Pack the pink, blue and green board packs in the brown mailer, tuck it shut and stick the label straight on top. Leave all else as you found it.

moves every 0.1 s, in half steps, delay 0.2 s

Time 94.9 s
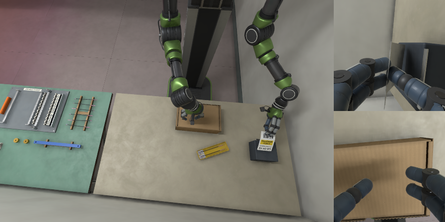C569 R532710326499600495400500507040t500471645i512528647m488528646e502650415 L636712307468528409502596528000t500505644i512493646m488493646e612653423

L379492560500500500500
L377496562
L377498562502502500500
L377498562
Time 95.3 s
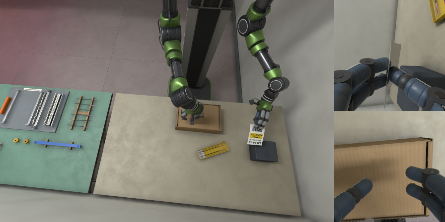C569 R532710326499600495400500507040t500471645i512528647m488528646e502650415 L618707315468528409502596529000t500505644i512493646m488493646e605652438

L379498560
L379500560500502502500
L379500558
L379500556
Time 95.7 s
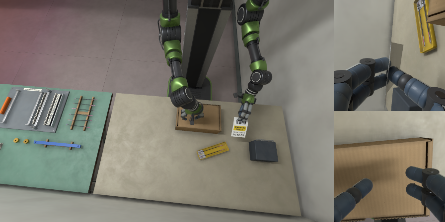C569 R532710326499600495400500507040t500471645i512528647m488528646e502650415 L598707325468529410503595530000t500505644i512493646m488493646e606650452

L379498554502502500500
L380500550
L382500543
L381502538
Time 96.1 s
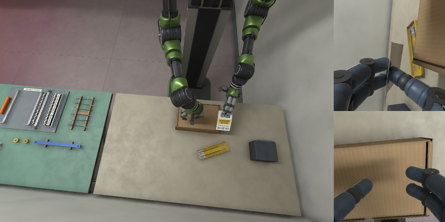C569 R532710326499600495400500507040t500471646i512528647m488528646e502650415 L578708334468530410503595530000t500505644i512493646m488493646e616648458

L385502533
L400502526
L422502522t500487494i500512494
L451500513
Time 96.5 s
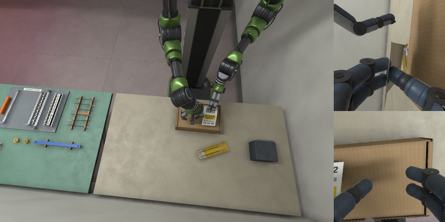C569 R532710326499600495400500507040t500471645i512528647m488528646e502650415 L558708340468530410503595531000t500505644i512493646m488493646e625649451

hold
L492500505
hold
hold
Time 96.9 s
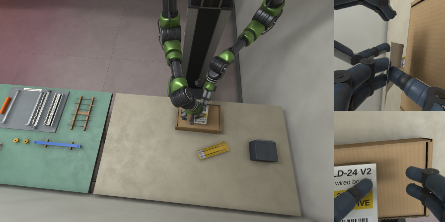C569 R532710326499600495400500507040t500471646i512528647m488528646e502650415 L548708342468530410503595531000t500505644i512493646m488493646e625650445

hold
L500508502502500500500
L500516502506500499500
L500528504510500501500
R502500502 L500536504514500499500
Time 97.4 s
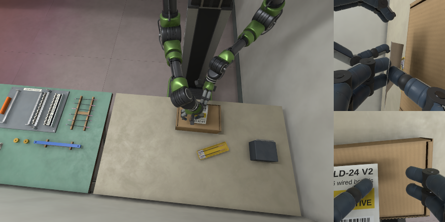C569 R532710326499600495400500507040t500471645i512528647m488528646e502650415 L548709343467531411503595532000t500505644i512493646m488493646e624650445

R514504503 L501536506516500498500
R530510503 L501532506516500498500
R549518503 L501526508518500498500
R561524504 L501524510518500498500
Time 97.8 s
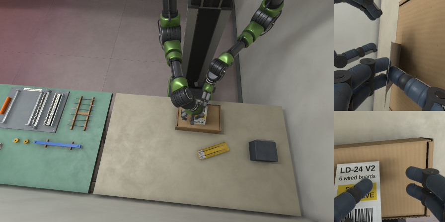C569 R533711326499600495400500507040t500471645i512528647m488528646e502650415 L548714343467537413503593538000t500505644i512493646m488493646e623651444

R559530506500500498500 L501518510516500498500
R551534507 L501514510514500499500
R535532507
R520526504
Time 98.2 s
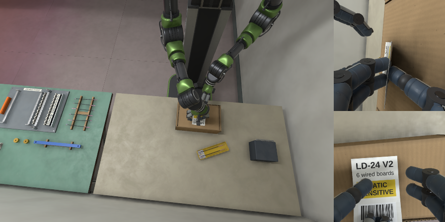C569 R541714326499600495400500507040t500471645i512528647m488528646e504650413 L548719344468545417504588547000t500505644i512493646m488493646e621651443

R508516503
hold
R500502502
hold
